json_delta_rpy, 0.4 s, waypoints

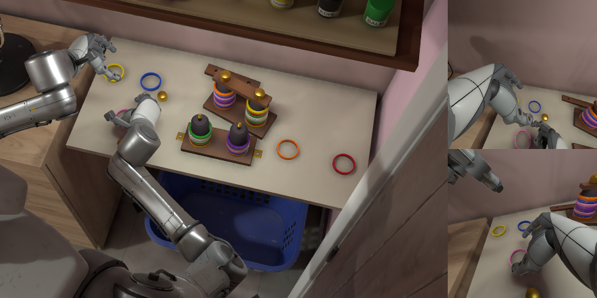R 573 147 56, 10 68 -72, 98 -17 -3, 46, tips 12 8 134, 16 93 135, 7 47 80, -11 43 71. L 609 185 202, 38 -44 -82, -76 -65 0, 45, tips 12 -9 134, 16 -93 135, 7 -47 80, -11 -43 71. Base. Camera 13 -385 1287, 41 18 -89, 44 -90 2

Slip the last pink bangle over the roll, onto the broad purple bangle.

{"right": {"position": {"x": -1.6, "y": 10.4, "z": -26.3}, "rotation": {"roll": 0.4, "pitch": -0.2, "yaw": 4.8}, "thumb": {"thumb_x": -0.3, "thumb_y": 0.3, "thumb_z": 0.0}, "index": {"index_x": 0.0, "index_y": 0.2, "index_z": 0.0}, "middle": {"middle_x": 0.0, "middle_y": 0.0, "middle_z": 0.1}, "ring": {"ring_x": 0.0, "ring_y": 0.0, "ring_z": 0.1}}, "left": {"position": {"x": -0.1, "y": -0.2, "z": 0.1}, "thumb": {"thumb_x": -0.1, "thumb_y": -0.3, "thumb_z": 0.0}, "index": {"index_x": 0.0, "index_y": 0.7, "index_z": 0.0}, "middle": {"middle_x": 0.0, "middle_y": 0.0, "middle_z": -0.7}, "ring": {"ring_x": 0.0, "ring_y": -0.1, "ring_z": -0.5}}, "base": {"forward": 0.0, "left": 0.1, "turn_left": 0.0}}
